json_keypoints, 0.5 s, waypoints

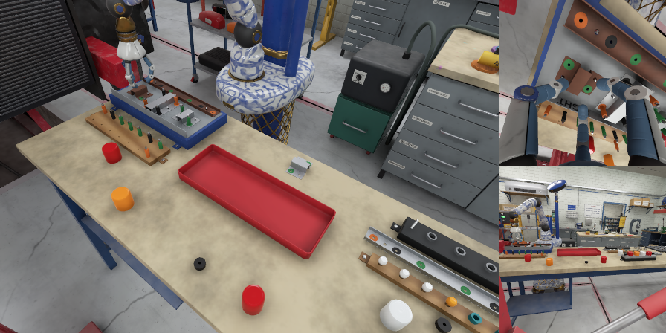R 453 -206 62, 0 0 -100, 1 100 0, 50, tips 0 -33 147, 28 16 146, -28 17 146. Base. Camera 999 682 611, -58 -39 -71, -60 80 5
{"arm": {"points": [453.3, -205.6, 181.9, 453.0, -240.6, 62.0, 453.4, -171.0, 61.8], "thumb": [0.0, -33.0, 146.5], "index": [28.3, 16.2, 146.4], "middle": [-28.3, 16.7, 146.3]}, "base": [0.0, 0.0, 0.000]}

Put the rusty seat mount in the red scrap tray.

{"arm": {"points": [454.2, -205.5, 146.6, 454.2, -240.5, 26.6, 454.4, -170.4, 26.6], "thumb": [0.0, -33.4, 146.6], "index": [28.2, 16.8, 146.0], "middle": [-29.0, 16.0, 146.2]}, "base": [0.0, -0.1, 0.000]}
